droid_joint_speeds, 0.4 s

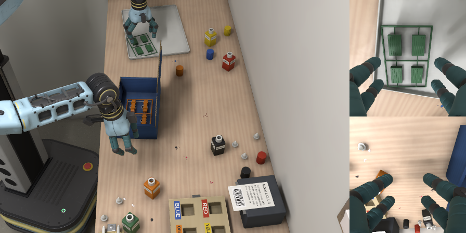R joints 56 38 -75 89 56 -73 -55, 528 -154 961, 20 6 -98, -28 96 0, 41, tips 18 -28 131, 19 29 132, -19 28 131, -19 -28 131. L joints -6 69 -27 102 60 -65 -117, 345 405 878, 0 0 -100, 76 65 0, 73, tips 19 44 131, 19 -45 131, -19 -45 131, -19 44 131. Torso joints 863. Base. Camera 869 -771 1903, -20 61 -77, 95 31 0

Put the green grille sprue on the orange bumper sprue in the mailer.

[0.00, 0.00, 0.00, 0.00, 0.00, 0.00, 0.00, 0.63, 0.000, 0.000, 0.000, 0.000, 0.000, 0.000, 0.000, 0.000, 0.000, 0.000, 0.000, 0.000, 0.05, -0.15, -0.08, -0.18, -0.10, 0.06, -0.07, 0.35, 0.000, 0.000, 0.000, 0.000, 0.000, 0.000, 0.000, 0.000, 0.000, 0.000, 0.000, 0.000, 0.000, 0.000, 0.000, 0.000]
